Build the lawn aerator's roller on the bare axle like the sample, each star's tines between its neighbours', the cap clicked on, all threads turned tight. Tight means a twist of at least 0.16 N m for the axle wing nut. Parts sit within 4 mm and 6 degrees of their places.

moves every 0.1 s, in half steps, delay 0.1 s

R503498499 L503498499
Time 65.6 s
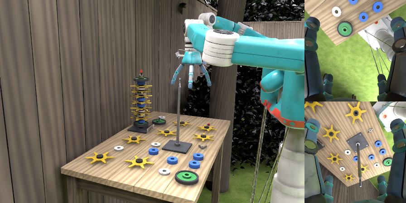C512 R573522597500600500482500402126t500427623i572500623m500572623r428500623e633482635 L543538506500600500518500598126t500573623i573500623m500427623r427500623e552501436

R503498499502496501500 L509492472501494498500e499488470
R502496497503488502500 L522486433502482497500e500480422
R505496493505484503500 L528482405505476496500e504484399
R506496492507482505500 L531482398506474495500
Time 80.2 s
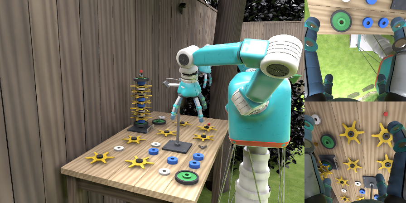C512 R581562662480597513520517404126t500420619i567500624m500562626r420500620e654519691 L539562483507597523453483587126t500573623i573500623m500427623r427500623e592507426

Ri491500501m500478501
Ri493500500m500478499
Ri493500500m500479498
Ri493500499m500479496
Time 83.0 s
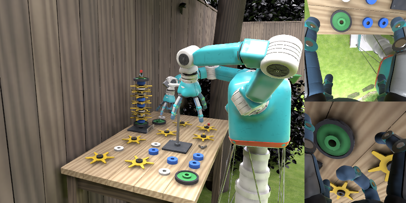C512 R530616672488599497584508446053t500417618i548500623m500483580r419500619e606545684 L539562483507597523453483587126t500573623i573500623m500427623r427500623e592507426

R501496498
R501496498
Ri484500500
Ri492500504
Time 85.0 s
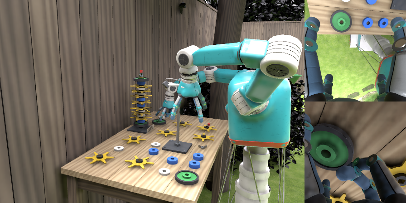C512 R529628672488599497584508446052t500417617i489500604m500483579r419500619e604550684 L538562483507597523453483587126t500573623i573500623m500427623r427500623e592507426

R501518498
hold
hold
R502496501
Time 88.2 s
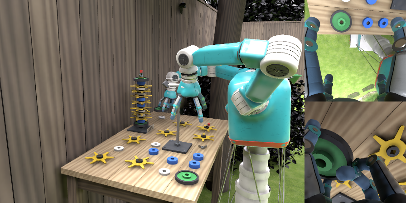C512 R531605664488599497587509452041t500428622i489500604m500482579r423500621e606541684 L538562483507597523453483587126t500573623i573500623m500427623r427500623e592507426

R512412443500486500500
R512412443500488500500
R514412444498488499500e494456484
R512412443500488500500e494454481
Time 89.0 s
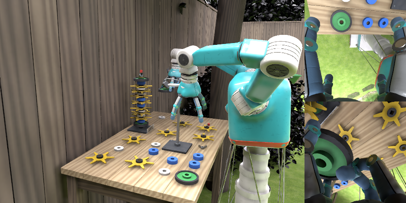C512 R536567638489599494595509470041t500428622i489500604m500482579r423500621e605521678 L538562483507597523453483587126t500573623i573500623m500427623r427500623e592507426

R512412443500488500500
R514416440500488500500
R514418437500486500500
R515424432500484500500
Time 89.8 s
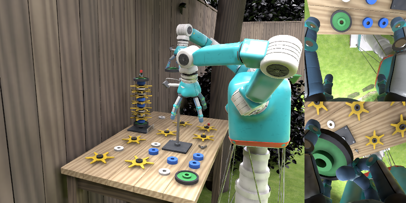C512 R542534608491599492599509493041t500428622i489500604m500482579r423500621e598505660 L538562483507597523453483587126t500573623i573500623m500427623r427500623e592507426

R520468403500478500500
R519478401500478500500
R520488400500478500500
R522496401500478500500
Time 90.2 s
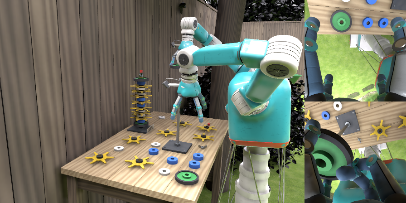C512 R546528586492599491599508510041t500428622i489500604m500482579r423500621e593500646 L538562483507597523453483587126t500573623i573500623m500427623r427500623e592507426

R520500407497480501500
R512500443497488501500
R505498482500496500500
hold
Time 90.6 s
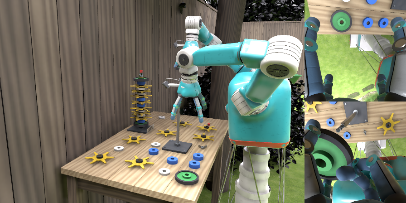C512 R549528570494599490597509521041t500428622i489500604m500482579r423500621e589499634 L538562483507597523453483587126t500573623i573500623m500427623r427500623e592507426

hold
R481516524
R465534544
R472536534497500501500
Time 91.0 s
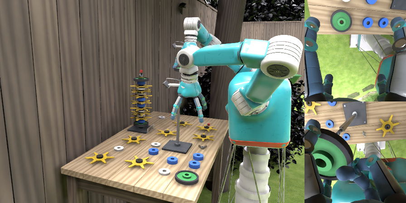C512 R546531574494599490597508521041t500428622i489500604m500482579r423500621e589500635 L539562483507597523453483587126t500573623i573500623m500427623r427500623e592507426

R490530510
R503528499
R503530499e499506509
R500534500
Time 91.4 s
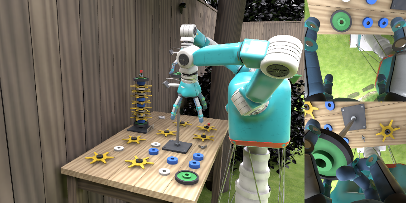C512 R544539577493599489597509521041t500428622i489500604m500482579r423500621e587504640 L539562483507597523453483587126t500573623i573500623m500427623r427500623e592507426

R503534499
R503538499
R502542501
R500546500
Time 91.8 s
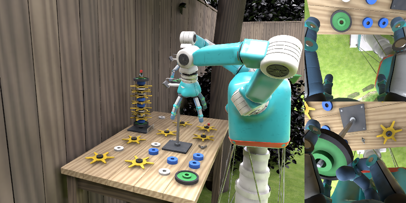C512 R544548577493599489597509521041t500428622i489500604m500482579r423500621e586507642 L539562483507597523453483587126t500573623i573500623m500427623r427500623e592507426

R501552498
R503570499
R502588501
R500596500
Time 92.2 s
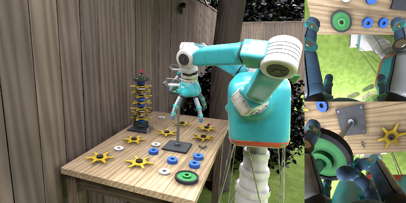C512 R544562577493599489597509521041t500428622i489500604m500482579r423500621e584512645 L539562483507597523453483587126t500573623i573500623m500427623r427500623e592507426

R500598500
R500596500
R500596500
R501596498
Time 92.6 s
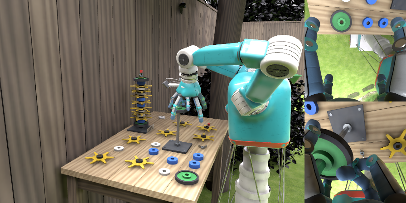C512 R543584577493599489597509521041t500428622i489500604m500482579r423500621e580523647 L538562483507597523453483587126t500573623i573500623m500427623r427500623e592507426

R503596499
R502596501
R500596500
R500596500
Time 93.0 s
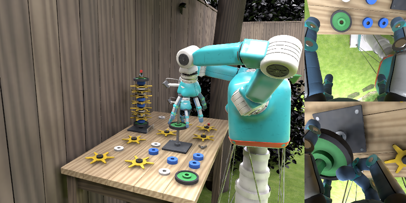C512 R544607577493599489597509521041t500428622i489500604m500482579r423500621e577535647 L538562483507597523453483587126t500573623i573500623m500427623r427500623e592507426

R501592498
R500566500e494538491
R500536500e497516493
R502514501
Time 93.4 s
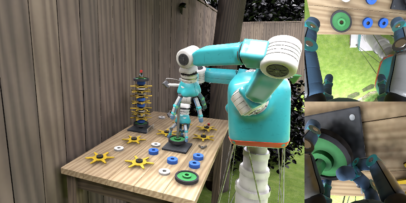C512 R543624577493599489597509522041t500428622i489500604m500482579r423500621e575546645 L538562483507597523453483587126t500573623i573500623m500427623r427500623e592507426

hold
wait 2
Rt500499501r495500497
Rt500495499r490500495
Rt500494498r490500494
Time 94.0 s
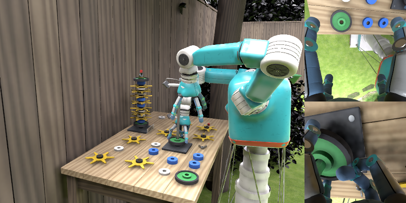C512 R543625577493599489597510521042t500427622i489500604m500482579r422500620e575546645 L539562483507597523453483587126t500573623i573500623m500427623r427500623e592507426

R501498498t500490495r491500495
Rt500493496r500500499
Rt500495498r504500502
Rt500498499r505500503
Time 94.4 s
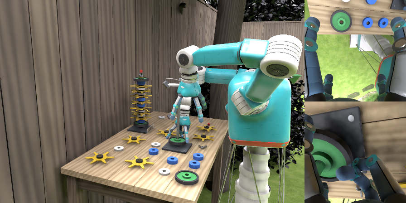C512 R543625577493599489597509521051t500418618i489500604m500482579r412500615e575546645 L538562483507597523453483587126t500573623i573500623m500427623r427500623e592507426

Rt500498499r503500502
Rt500498499
Rt500498499r501500501
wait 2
R514474519 L491494528500490500500
R528450541 L479490556500478500500
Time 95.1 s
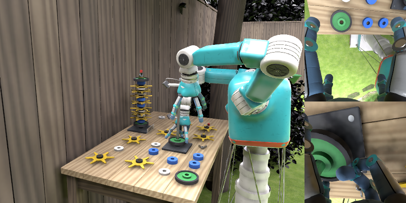C512 R543625577493599489597509522055t500414617i489500604m500482579r418500618e575546645 L538562483507597523453483587126t500573623i573500623m500427623r427500623e592507426

R535450565500502500500 L476490564500474500500
R539464582500506500500 L479490556500474500500
R531468594500514500500 L482492548500476500500
R517468599497522501500 L486492541502474501500e440534503
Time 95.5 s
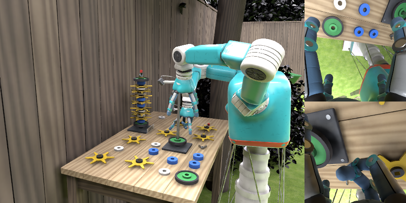C512 R550616590492599489598510520055t500414617i489500604m500482579r418500618e582539659 L534560495503597523439483577126t500573623i573500623m500427623r427500623e577511426

R503470599497526501500 L490494529502474501500e474506509
R500470599496530502500 L494494520500474500500e497480515
R505470600498532503500 L498494511500474500500
R513474598498532503500 L501496503502476501500
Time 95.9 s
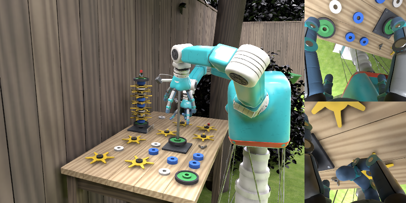C512 R552610612489599489599511500055t500414617i489500604m500482579r418500618e597534676 L531560502499597524425483564126t500573623i573500623m500427623r427500623e570513428

R524478596498534503500e585482553 L506500492502476501500
R535478594498534503500e593482549 L510500482500476500500
R548482589498534503500e597488542 L514502473499476502500
R560486587498534503500e604488535 L515504464499474502500
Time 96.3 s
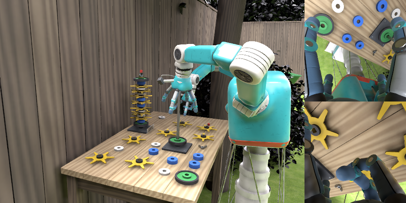C512 R557605634484598490596513474055t500414617i489500604m500482579r418500618e616531688 L531560501494597524414483548126t500573623i573500623m500427623r427500623e574511428

R567488579499532504500 L520504453500474500500
R570492575499532504500 L524506444500476500500e583484499
R574494572501532503500 L524506439500476500500e576504491
R571494566501530503500 L523508441498476499500e568514489
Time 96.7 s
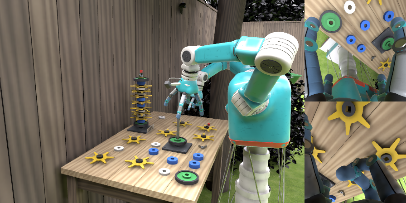C512 R571603653478597494586516451055t500414617i489500604m500482579r418500618e640528694 L535561491489597522406483531126t500573623i573500623m500427623r427500623e591505428

R543496539499518502500 L516506462498486499500e541512494
R514498512 L506500487e514504497
hold
R500498500
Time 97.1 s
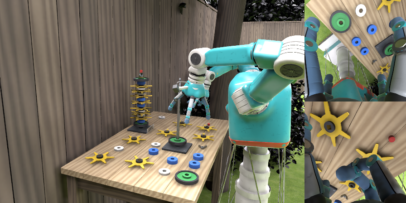C512 R581602662476597496577517439055t500414617i489500604m500482579r418500618e656528694 L538563483487597521404483520126t500573623i573500623m500427623r427500623e601507426

hold
Le491516489
Le483530479
Le480534476
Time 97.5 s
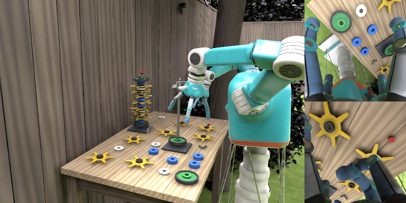C512 R581602662476597496578517439055t500414617i489500604m500482579r418500618e656528694 L538563483487597521404483520126t500573623i573500623m500427623r427500623e600509425

Le480534479
Le481532482
Le483528486
hold
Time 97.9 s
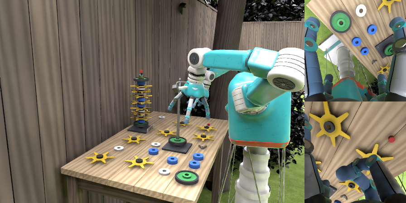C512 R581602662477597496578517439055t500414617i489500604m500482579r418500618e656528694 L538563483487597521404483521126t500573623i573500623m500427623r427500623e596516421

hold
hold
L485490533499484497500
L468480568498470492500
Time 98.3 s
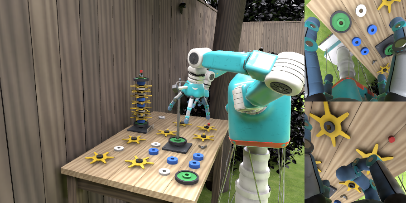C512 R581602662476597497578517439055t500414617i489500604m500482579r418500618e656528694 L538563483488597521404483521126t500573623i573500623m500427623r427500623e594518420

L461478582500466490500
L462478581501466491500
L465478580501464491500e344548556
L465478580501464491500e362540571
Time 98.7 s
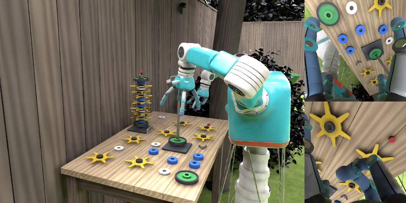C512 R581602662476597497578517439055t500414617i489500604m500482579r418500618e656528694 L531559499490598517401490497126t500573623i573500623m500427623r427500623e564522425

L464478582501464491500e386524582
L465478580501466491500
L466478581504466491500
L465478580506466492500
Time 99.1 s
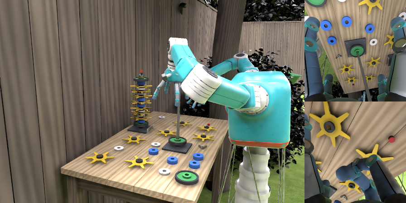C512 R581602662477597497578517439055t500414617i489500604m500482579r418500618e656528694 L523554517493599515404497471126t500573623i573500623m500427623r427500623e538529442

L465478580506464492500
L466478578505464493500
L466478578505466493500
L466478578507466493500
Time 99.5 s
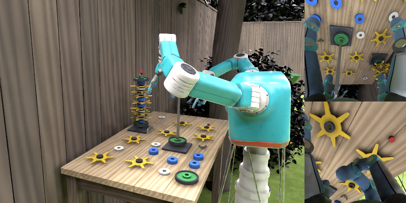C512 R581602662476597497578517439055t500414617i489500604m500482579r418500618e656528694 L515550535495598517416505447126t500573623i573500623m500427623r427500623e526528461

L466478578507464493500
L466478578509464494500
L467478577508466496500
L469478571508468496500
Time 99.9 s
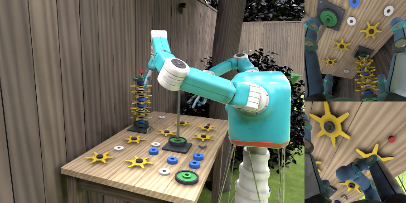C512 R581602662476597497578517439055t500414617i489500604m500482579r418500618e656528694 L507545552496598521434513426126t500573623i573500623m500427623r427500623e522525478

L482486544504480498500
L495494514
L501496498502500501500
hold
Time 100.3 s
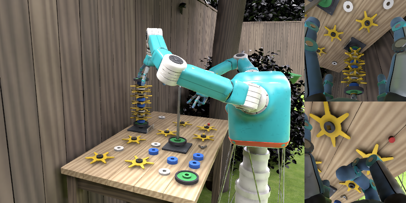C512 R581602662477597497578517439055t500414617i489500604m500482579r418500618e656528694 L502543563495597523446516417126t500573623i573500623m500427623r427500623e521523488

Lt500495500i498500499m500502499r502500499
Li492500502m500510503
Lt500494500i492500502m500522506r503500500
Lt500493500i490500502m500522505r506500501
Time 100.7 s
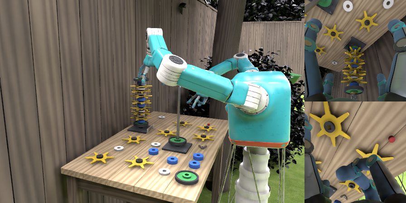C512 R581602662477597497578517439055t500414617i489500604m500482579r418500618e656528694 L502543562495597523446517418123t500568623i569500624m500432624r430500623e521523487

Lt500494500i492500501m500522503r507500501
Li493500500m500522501
Lt500498500i493500500m500522499r505500500
Li493500500m500522498
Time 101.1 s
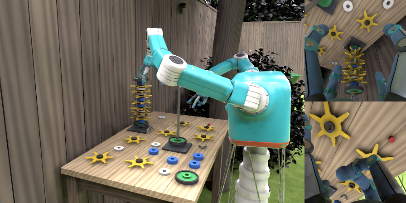C512 R581602662477597497578517439055t500414617i489500604m500482579r418500618e656528694 L502543562495597523446517418090t500562623i559500625m500458629r436500624e521523487

Li493500499m500521496
Li494500499m500521494
Li494500499m500520493
Li496500499m500519491
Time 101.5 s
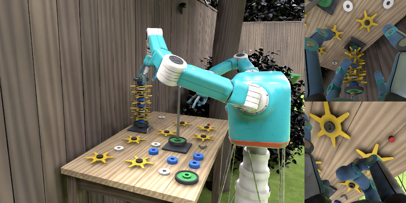C512 R581602662477597497578517439055t500414617i489500604m500482579r418500618e656528694 L502543562495597523446517418064t500561623i551500624m500483624r439500624e521523487

Lm500518490
L502498497500502500500m500517488
L507508490499514502500m500516487
L511518481498528503500m500515486
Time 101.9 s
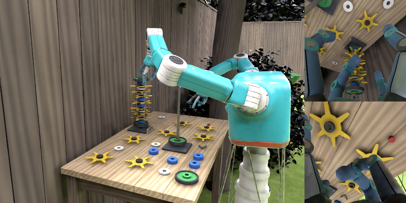C512 R581602662477597496578517439055t500414617i489500604m500482579r418500618e656528694 L503543562495597523444517419044t500561623i548500623m500504613r439500624e521523487

L512522475498536503500m500511487
L512522475498536503500m500507489
L514522476498536503500m500504491
L514522476497536505500m500502493
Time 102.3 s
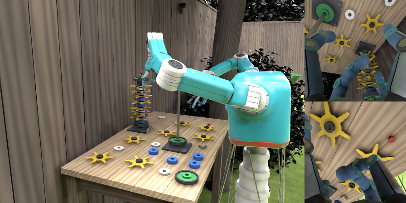C512 R581602662477597496578517439055t500414617i489500604m500482579r418500618e656528694 L505548557498597522425513436031t500561623i548500623m500517598r439500624e521527482

L512524475497534505500m500501493
L511522476498534503500m500501493
L513522477499536504500m500500493
L514522476499536504500m500500493
